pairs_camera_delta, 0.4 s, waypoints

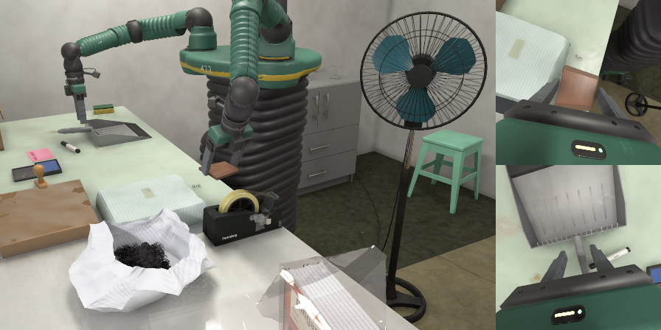R -664 -185 1735, 1 93 38, 50 32 -80, 54. L -78 2 1212, -26 68 68, 81 -23 54, 85. Base. Camera 572, -1 -92 -38

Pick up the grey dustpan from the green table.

R: position x=+6 y=+49 z=+23 rotation rx=+0.5 ry=+0.0 rz=+0.0 | L: position x=+0 y=-1 z=+1 rotation rx=+0.0 ry=-0.1 rz=+0.0 grip=-10 | base forward=+0 left=+0 turn_left=+0.0
